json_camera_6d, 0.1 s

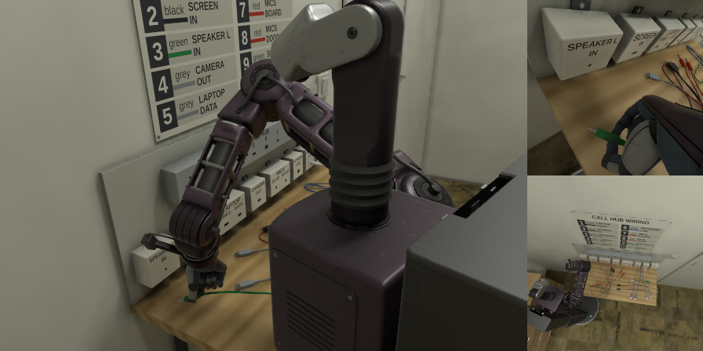R -127 238 756, -12 98 13, 19 -11 98, 1, tips 15 29 90, 16 47 91, 5 38 52, -9 37 47, -18 35 43. Base. Camera 1422, -5 -92 -40
{"arm": {"position": [-0.127, 0.238, 0.756], "rotation": [-0.974, -0.145, 0.174, 0.191, -0.109, 0.976], "gripper": 0.001, "thumb": [0.015, 0.029, 0.090], "index": [0.016, 0.047, 0.091], "middle": [0.005, 0.038, 0.052], "ring": [-0.009, 0.037, 0.047], "little": [-0.018, 0.035, 0.043]}, "base": [0.000, 0.000, 0.000]}

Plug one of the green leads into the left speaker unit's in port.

{"arm": {"position": [-0.125, 0.232, 0.764], "rotation": [-0.927, -0.293, 0.235, 0.296, -0.185, 0.937], "gripper": 0.000, "thumb": [0.017, 0.041, 0.084], "index": [0.018, 0.037, 0.085], "middle": [0.005, 0.038, 0.052], "ring": [-0.009, 0.037, 0.047], "little": [-0.018, 0.035, 0.043]}, "base": [0.000, 0.000, 0.000]}
